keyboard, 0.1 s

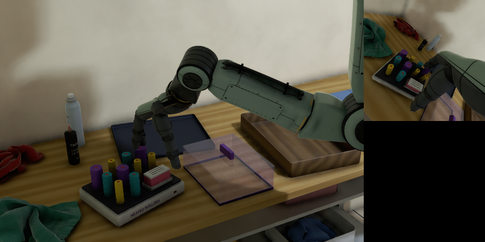R -77 566 1003, -1 100 0, -66 -1 75, 115, tips 20 -13 147, 31 122 150, 8 124 150, -14 49 80. Base. Camera 691, -1 44 90, 100 3 0

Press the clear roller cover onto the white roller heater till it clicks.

-
